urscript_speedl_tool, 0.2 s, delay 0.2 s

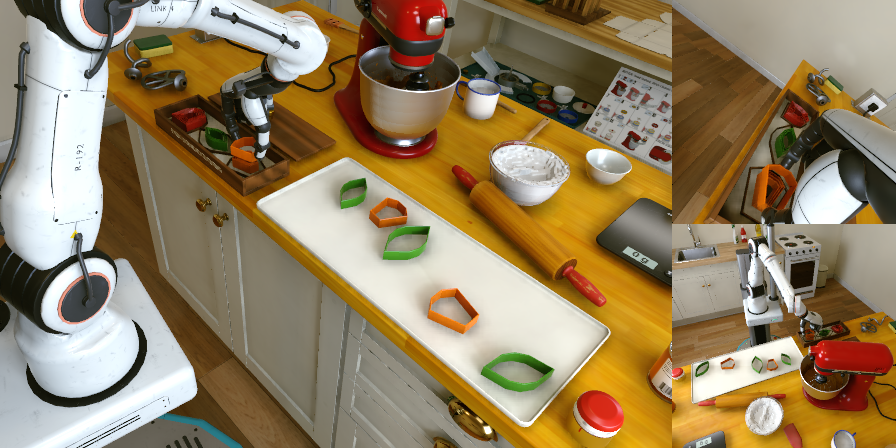R -147 665 985, 0 100 -2, -68 1 73, 37, tips 21 27 176, 22 105 178, 9 63 91, -14 60 82, -31 59 74. Base. Camera 1649, 4 67 74, 100 -6 0

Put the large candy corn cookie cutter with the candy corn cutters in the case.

speedl(in_tool([0.000, 0.000, 0.000, 0.00, 0.00, 0.00]), a=5)
rq_move(215)
set_thumb([0.001, 0.005, 0.003])
set_index([0.000, 0.000, 0.000])
set_middle([0.000, 0.000, 0.000])
set_ring([0.000, 0.000, 0.000])
set_little([0.000, 0.000, 0.000])
set_base([0.000, 0.000, 0.00])
